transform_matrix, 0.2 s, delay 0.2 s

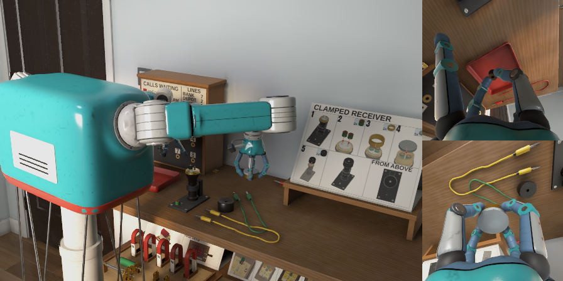R 481 -281 177, 0 1 -100, 88 47 1, 42, tips 0 -28 123, 29 0 123, 0 28 123, -27 0 123. L 511 135 148, 0 1 -100, -92 -38 0, 9, tips 0 12 123, 86 0 117, 0 -11 123, -86 0 117. Base. Camera -809 -1094 800, 76 57 -32, 61 -79 1
right matrix: -0.470 0.883 0.002 0.481 0.882 0.470 0.011 -0.281 0.009 0.007 -1.000 0.177; gripper: 0.042; thumb: 0.000 -0.028 0.123; index: 0.029 0.000 0.123; middle: 0.000 0.028 0.123; ring: -0.027 0.000 0.123
left matrix: 0.383 -0.924 0.000 0.511 -0.924 -0.383 0.009 0.135 -0.009 -0.004 -1.000 0.148; gripper: 0.009; thumb: 0.000 0.012 0.123; index: 0.086 0.000 0.117; middle: 0.000 -0.011 0.123; ring: -0.086 0.000 0.117
base: 0.000 0.000 0.000

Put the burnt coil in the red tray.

right matrix: -0.470 0.883 0.002 0.481 0.883 0.470 0.011 -0.281 0.009 0.007 -1.000 0.178; gripper: 0.028; thumb: 0.000 -0.016 0.119; index: 0.012 -0.003 0.117; middle: 0.001 0.012 0.117; ring: -0.012 -0.003 0.117
left matrix: 0.624 -0.781 0.002 0.517 -0.781 -0.624 0.009 0.183 -0.006 -0.007 -1.000 0.117; gripper: 0.000; thumb: 0.000 0.000 0.117; middle: 0.000 0.004 0.114
